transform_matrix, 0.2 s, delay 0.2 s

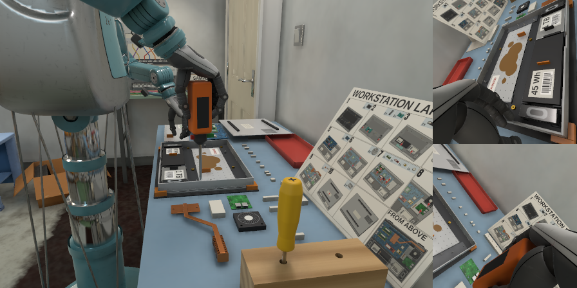R 336 -295 227, 2 0 -100, 97 26 2, 36, tips 15 19 124, 20 70 125, 4 71 125. L 293 155 57, -8 7 -99, -76 64 10, 24, tips 15 -28 124, 23 -66 125, 7 -67 125. Base. Camera 284 -903 348, 13 94 -30, 99 -14 0
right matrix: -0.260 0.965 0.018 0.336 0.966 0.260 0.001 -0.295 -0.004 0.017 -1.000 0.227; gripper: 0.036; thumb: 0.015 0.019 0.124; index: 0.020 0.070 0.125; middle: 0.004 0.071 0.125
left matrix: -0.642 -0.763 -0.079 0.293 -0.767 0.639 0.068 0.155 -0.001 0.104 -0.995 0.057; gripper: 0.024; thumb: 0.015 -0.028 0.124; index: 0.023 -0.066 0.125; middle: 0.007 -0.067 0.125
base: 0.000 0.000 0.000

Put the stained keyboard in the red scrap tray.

right matrix: -0.260 0.965 0.018 0.336 0.966 0.260 0.001 -0.295 -0.004 0.017 -1.000 0.228; gripper: 0.021; thumb: 0.017 0.048 0.116; index: 0.019 0.051 0.119; middle: 0.004 0.061 0.122
left matrix: -0.642 -0.763 -0.079 0.293 -0.767 0.638 0.068 0.155 -0.001 0.104 -0.995 0.057; thumb: 0.015 -0.027 0.124; middle: 0.006 -0.067 0.125
base: 0.009 0.003 -0.132
